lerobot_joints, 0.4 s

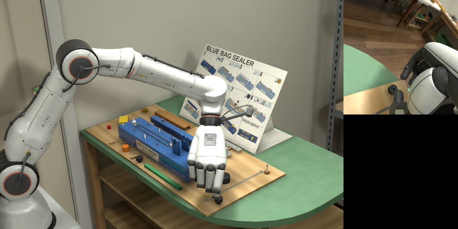R joints 17 30 89 -64 99 98, 541 -287 51, -1 -1 -100, -70 -71 2, 16, tips 24 40 154, 24 93 157, 9 62 105, -14 57 94, -30 56 85. Torso joints 457. Base. Camera -321 -1293 960, 52 73 -44, 80 -60 -5
{"j1.pos": 17.3, "j2.pos": 29.8, "j3.pos": 89.2, "j4.pos": -63.7, "j5.pos": 98.9, "j6.pos": 98.1, "grip.pos": 11, "thumb_x.pos": 24.1, "thumb_y.pos": 40.4, "thumb_z.pos": 154.5, "index_x.pos": 24.2, "index_y.pos": 92.9, "index_z.pos": 156.6, "middle_x.pos": 9.1, "middle_y.pos": 61.8, "middle_z.pos": 105.2, "ring_x.pos": -13.8, "ring_y.pos": 56.8, "ring_z.pos": 93.7, "little_x.pos": -30.2, "little_y.pos": 55.8, "little_z.pos": 84.6, "t1.pos": 457.2, "forward.pos": 0.0, "left.pos": 0.0, "turn_left.pos": 0.0}

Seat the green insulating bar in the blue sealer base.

{"j1.pos": 17.2, "j2.pos": 29.8, "j3.pos": 89.2, "j4.pos": -63.7, "j5.pos": 98.9, "j6.pos": 98.1, "grip.pos": 19, "thumb_x.pos": 91.0, "thumb_y.pos": 99.8, "thumb_z.pos": 138.0, "index_x.pos": 26.2, "index_y.pos": 175.9, "index_z.pos": 156.3, "middle_x.pos": 5.1, "middle_y.pos": 136.5, "middle_z.pos": 171.7, "ring_x.pos": -20.3, "ring_y.pos": 99.5, "ring_z.pos": 157.1, "little_x.pos": -36.2, "little_y.pos": 71.1, "little_z.pos": 124.8, "t1.pos": 457.2, "forward.pos": -0.1, "left.pos": -0.2, "turn_left.pos": 0.0}
